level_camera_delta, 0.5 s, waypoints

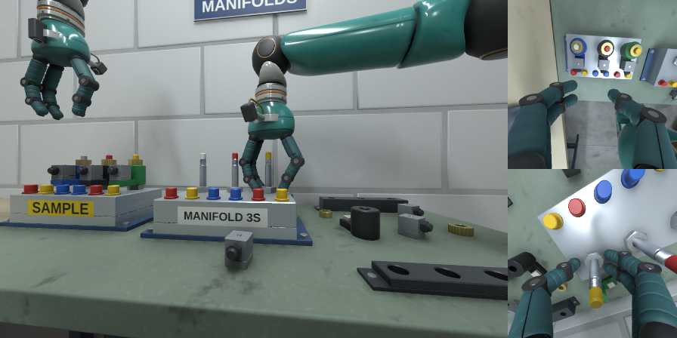R 31 29 319, -1 100 0, -87 -1 50, 34, tips 0 -26 145, 12 25 147, -12 25 147. L -357 -114 318, 1 100 0, 99 -1 -10, 44, tips 0 32 146, 12 -30 147, -12 -30 147. Base. Head 6 0. Camera 104, 0 0 100, 100 0 0

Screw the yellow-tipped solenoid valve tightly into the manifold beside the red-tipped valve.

R500500502500370500499t500500500i500500500m500500500 L499500499499500501501t500500500i500499500m500499500 B500500500 E500500
